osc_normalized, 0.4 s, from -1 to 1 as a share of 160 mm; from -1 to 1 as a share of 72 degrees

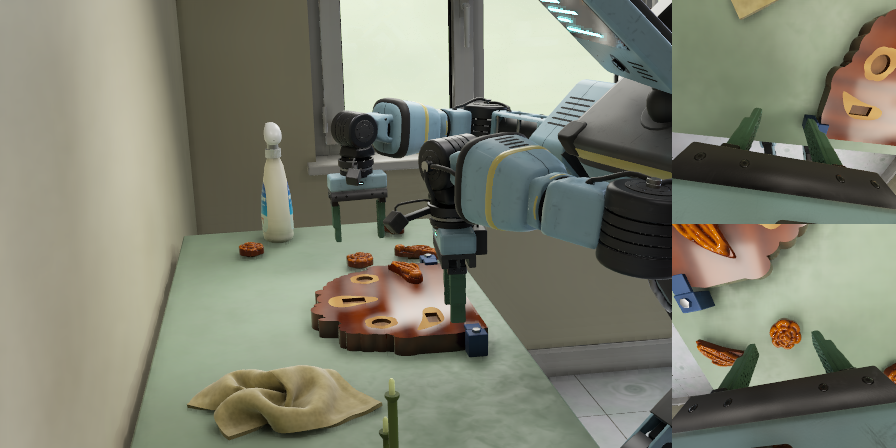R 415 -559 72, -1 1 -100, 97 -23 -1, 75. L 492 -37 108, -1 -1 -100, -37 -93 1, 60. Base. Camera 1078 1024 568, -35 -90 -27, -93 37 -5

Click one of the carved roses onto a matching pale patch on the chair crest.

[-0.003, -0.008, -0.039, 0.000, 0.000, -0.004, -0.36, 0.000, 0.000, 0.000, 0.000, 0.000, 0.000, -0.09, 0.000, 0.000, 0.000]
